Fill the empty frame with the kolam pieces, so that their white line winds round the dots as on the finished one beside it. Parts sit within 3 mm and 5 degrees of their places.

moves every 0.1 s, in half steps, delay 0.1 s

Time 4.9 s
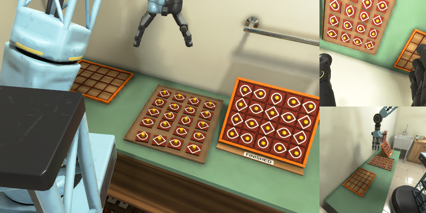C539 R511619485500600500400500508152t500408676i530590678m500590678r470590678e488485392

hold
Ri500503499r500503499
Ri500513494r500513494
Ri500520490r500520490
Ri500528482r500528482
Ri500522485r500522485
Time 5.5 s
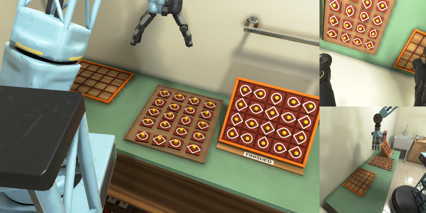C539 R510619485500600500400500508152t500408676i530605671m500590678r470605671e488485392

Ri500515489r500515489
Ri500507494r500507494
hold
Ri500501499r500501499
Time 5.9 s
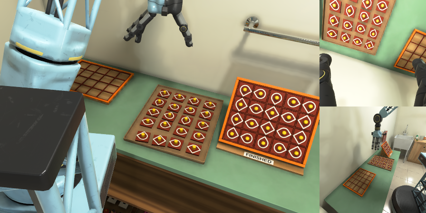C539 R510619485500600500400500508152t500407676i530623659m500590678r470623659e488485392

R500502500t500504500m500497500
R500504497500498500500t500507500m500493500
R501510494500496500500t500510500m500490500
R502516490500494500500t500511500m500489500
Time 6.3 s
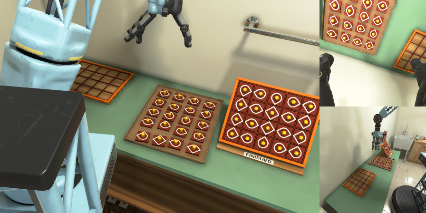C539 R511619485500600500400500507149t500413676i530622659m500585679r470622659e488485392

R501522486500494500500t500510499m500490499
R502528483501492502500t500508499m500490499
R502530483501490502500t500506499m500490499
R502532483498490501500t500506500m500489500
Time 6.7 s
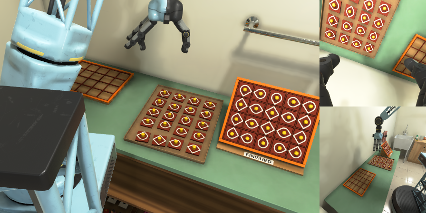C539 R511625481499600500400499502124t500424676i530623659m500571678r470623659e490485391

R503532485498490501500t500507500m500489500
R503532482501490502500t500508500m500488500
R503530482501490502500t500508500m500488500
R502528483500490500500t500509500m500488500
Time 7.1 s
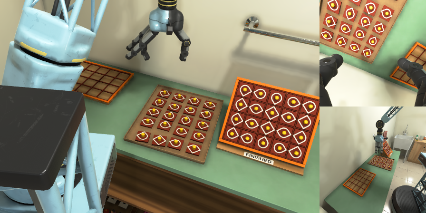C539 R512632478498600500400498494104t500431676i530623659m500558678r470623659e493487392

R502532483498490501500t500509500m500488498
R503532482498490501500t500509500m500488492
R503530482501490502500t500509500m500489488
R502530483501490502500t500509500m500490485
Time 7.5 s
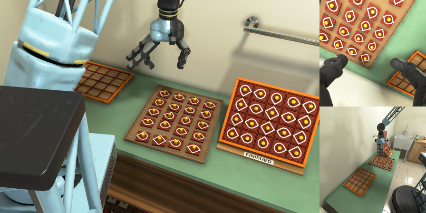C539 R512638474498600499401498486079t500440676i530623659m500542673r470623659e496488393

R502530483500490500500t500509500m500490489
R503532485500490500500t500510496m500490494
R502532483498488501500t500511491m500490498
R502530483498490501500t500512487m500495500
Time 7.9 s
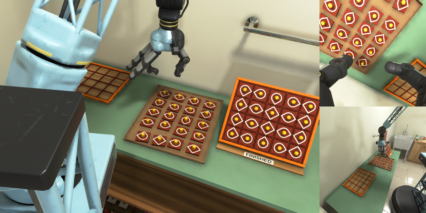C539 R512645470497600499402497478055t500451674i530623659m500530660r470623659e499490394

R503530485501490502500t500511485m500495500
R503530482501490502500t500510489m500495500
R502530480498490501500t500508494
R502530483498490501500t500507498
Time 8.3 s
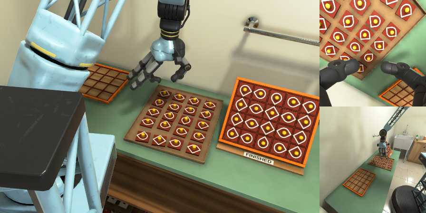C539 R513652467496600499404496471034t500466658i530623659m500523660r470623659e503493395

R503532485500490500500t500506500m500499500
R503532482500490500500t500505501
R502530483500490500500t500501501
R502530483500490500500t500503499i500501499m500495498r500501499
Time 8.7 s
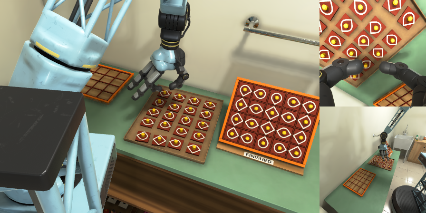C539 R513659463496600498407495463026t500472658i530623659m500522660r470623659e506496397

R502532483500490503500t500501500i500502498m500500501r500502498
R503532482500490503500m500499500
R504530483500490500500t500504499i500500499m500496498r500500499
R502530483500490500500t500503500i500504497m500502500r500504497
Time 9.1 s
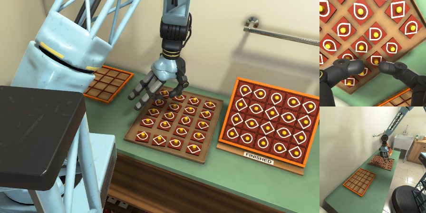C539 R514665459494600498410494456023t500473658i530622660m500520660r470622660e510499398

R500530482498490501500
R502530483498490501500i500505496r500505496
R502530483500490500500i500503497r500503497
R502530483500490500500i500501499
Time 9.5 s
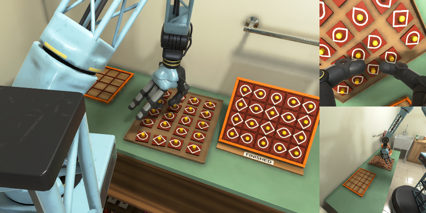C539 R514672456494600496414493449022t500476658i530624658m500521660r470624658e514502400

R503528485500490500500
R503524485498490501500
R500520487498492501500
R501518489500494500500
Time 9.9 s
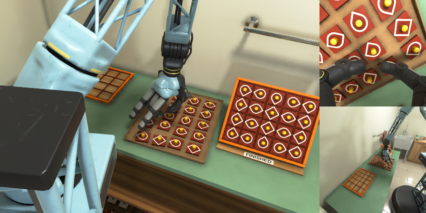C539 R515678452494600495418492443022t500476658i530625657m500522660r470625657e517506402

R501514492
R500510497500498500500
R500506500
R500502500
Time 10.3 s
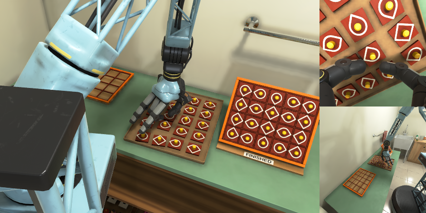C539 R515681451494600495420492441022t500476658i530625657m500522660r470625657e518508403

hold
hold
R500502500
R499516498t500504500m500496500
R496528498t500505500m500495500
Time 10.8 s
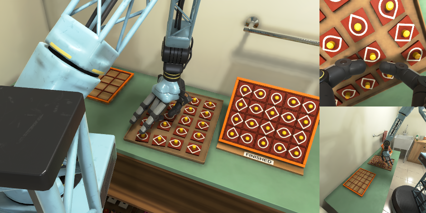C539 R515681451494600495420492441022t500476658i530625657m500522660r470625657e518508404

R496532498
R499526498t500504500m500495500
R499516498t500503500m500495500
R500506500t500503500m500495500
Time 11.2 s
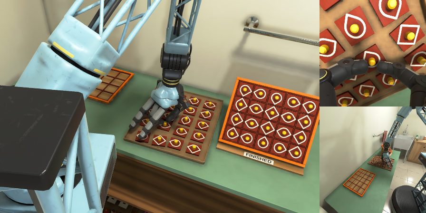C539 R514687451494600495420492441013t500480658i530625657m500517660r470625657e519512408

Rt500504500m500495500
R500500500t500504500m500495500
Rt500500499m500499499r500499501
Rt500500499i500496503m500497498r500494505
R500498500i500494505r500493506
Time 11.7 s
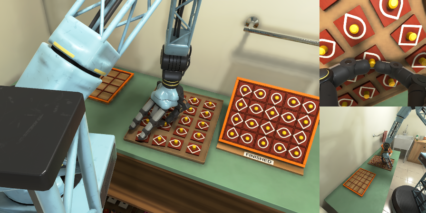C539 R514688451494600495419492441006t500483659i530625657m500513661r470625657e519512408

R500494500t500502499i500493506m500496499r500493506
R500482500i500492506r500492506
R498472501i500493505
R488468507r500495503
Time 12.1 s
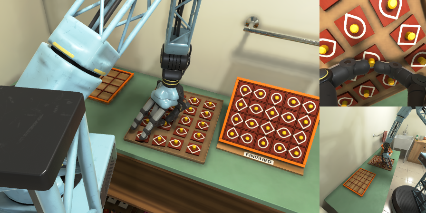C539 R514686451494600495420492441006t500483658i530617663m500512660r470617663e519511407

R475470513i500496503r500497502
R453468525r500498502
R435466538500502500500
R413478551
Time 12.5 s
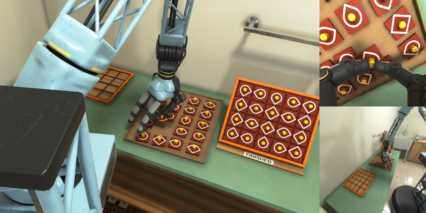C539 R509679454494600495419492441005t500483658i530612667m500511660r470612667e514506406

R396492560
R387500564500502500500m500497498r500501499
R387500564
R387500561
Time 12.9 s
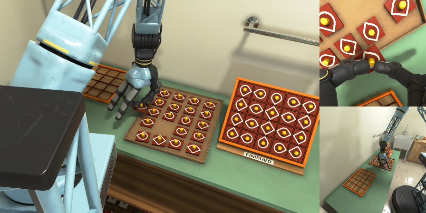C539 R488676466494600495418493443005t500483658i530611668m500511660r470611668e501505415

R389500563501502502500r500499500e431512552
R387500564
R387500564
R389500563500502500500
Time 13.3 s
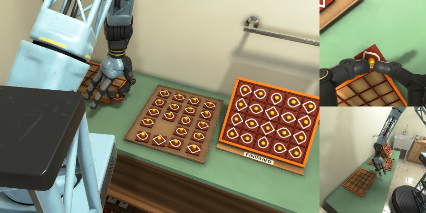C539 R463676479494600496418492444005t500483658i530611668m500511660r470611667e486508426

R389500563
R389500563501502502500
R389500563
R389498563
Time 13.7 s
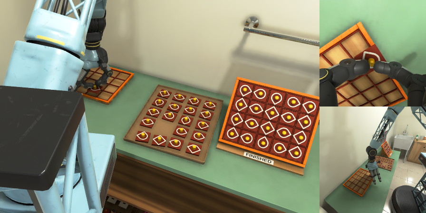C539 R439677493494600495417492445005t500483658i530611668m500511660r470611667e472513436

R387500561500502500500
R395504558
R407508553
R426514543
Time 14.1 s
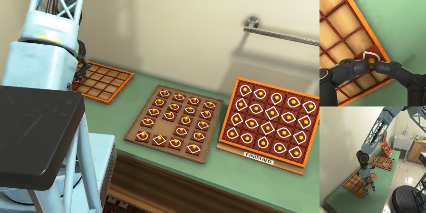C539 R415677506494600495416492446005t500483658i530611668m500511660r470611667e458521444

R446518532
R467518520
R482512510
R493504504503502500500
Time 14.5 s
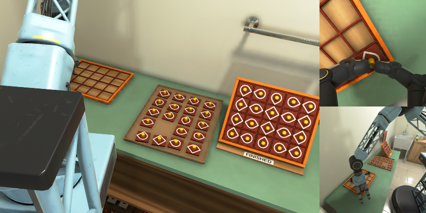C539 R403681513494600495416492446005t500483658i530611668m500511660r470611667e450528449

hold
R502500499501500502500
hold
hold
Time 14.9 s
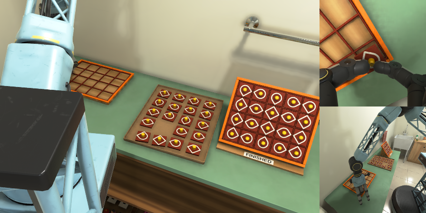C539 R401681514494600496416492446005t500483658i530611668m500511660r470611667e449528449

R500502500
R500506500
R500512500
R499516498
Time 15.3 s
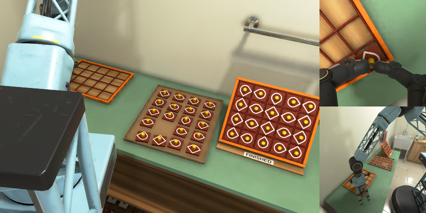C539 R402682514493600496416492446005t500483658i530611668m500511660r470611667e450529450

R499516498
R500516500
R501512502
R500510500
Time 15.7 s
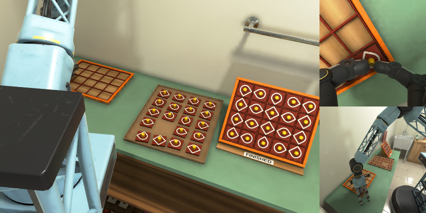C539 R401685513493600496416492446005t500483658i530611668m500511660r470611667e449531451

hold
R502502499
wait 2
R499500498m500498499
R497500500t500501500m500499500
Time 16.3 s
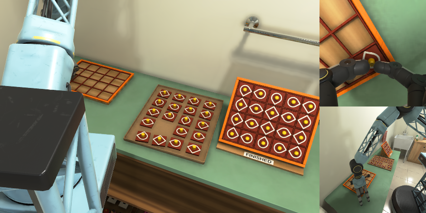C539 R402686514493600496416492446006t500483658i530611668m500512660r470611667e449532451

R498498501t500499500m500501500
R498494501
R500484500t500498500m500502500
R502474499t500496500i500506496m500505500r500506496
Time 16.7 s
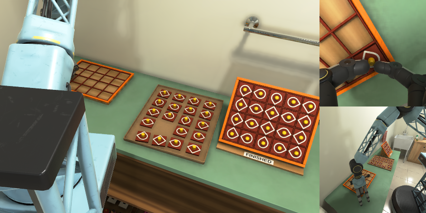C539 R401686514493600496416492446007t500482658i530611668m500512660r470611667e449532451

R513474497t500493500i500510493m500508500r500510493
R528480493i500511492m500508500r500510492
R553482485500502500500t500497500i500508493r500508494
R575482477r500505496
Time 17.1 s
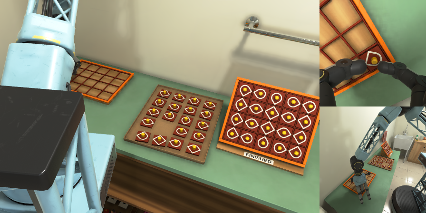C539 R405681512493600496416492447020t500476658i530621661m500520660r470620661e451528449

R598486471500502500500i500504496r500503497
R617496466497502500500i500503497r500501499
R626500464497504500500
R627500463r500501499e568476470
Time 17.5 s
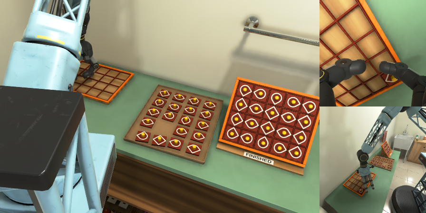C539 R428679506493600496415492448022t500476658i530620661m500521660r470624657e464521444

R626500464500502500500i500503497
R624500462500502500500
R627500463499504498500i500503497
R626500464499504498500i500503497
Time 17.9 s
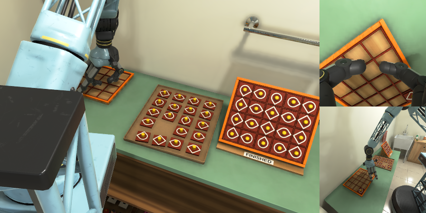C539 R455679498493600496414492450022t500476658i530618663m500521660r470624657e480517437

R626500464i500503497
R627500463500502500500
R626500461500504500500i500505496
R624500462i500506495
